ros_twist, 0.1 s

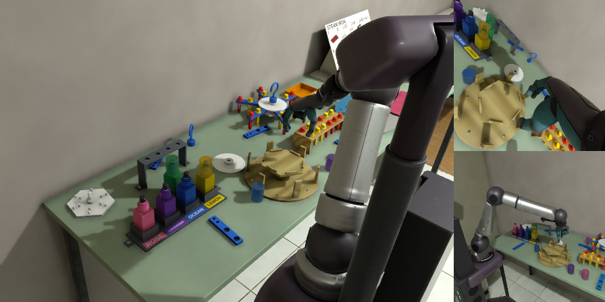R 413 -389 171, 1 2 -100, 96 27 1, 53, tips 15 13 124, 23 81 125, 6 81 125, -10 40 66, -21 39 60. Base. Camera -188 667 880, 53 -63 -56, -74 -67 5

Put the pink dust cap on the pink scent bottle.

twist: {linear: {x: -0.097, y: -0.249, z: -0.035}, angular: {x: -0.01, y: 0.01, z: -0.34}}
gripper: {position: 0.053}
thumb: {thumb_x: 0.000, thumb_y: 0.000, thumb_z: 0.000}
index: {index_x: 0.000, index_y: 0.000, index_z: 0.000}
middle: {middle_x: 0.000, middle_y: 0.000, middle_z: 0.000}
ring: {ring_x: 0.000, ring_y: 0.000, ring_z: 0.000}
little: {little_x: 0.000, little_y: 0.000, little_z: 0.000}
cmd_vel: {linear: {x: 0.000, y: 0.000}, angular: {z: 0.00}}
